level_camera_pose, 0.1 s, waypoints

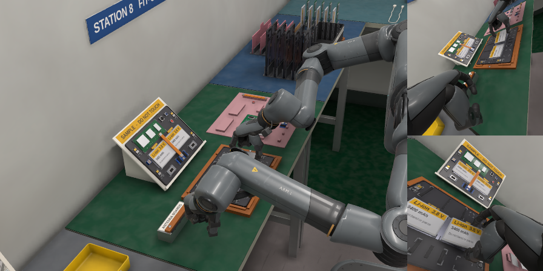R 90 829 1197, 0 100 1, -83 0 56, 33, tips 16 12 124, 26 79 125, 6 45 64, -13 42 57. L -31 793 851, 0 100 1, 42 0 -91, 9, tips 17 -28 107, 26 -64 109, 6 -44 74, -13 -40 66. Base. Camera 869, -3 53 85, 100 5 0
R522707549500600501417500556033t500500500i500500500m500500500r500500500 L492698463500600501542500409009t500500500i500500500m500500500r500500500 B500500500

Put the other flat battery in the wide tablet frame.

R522707549501600501417500556018t502511499i499490499r500499501 L492698463501600500541500409010t499501501
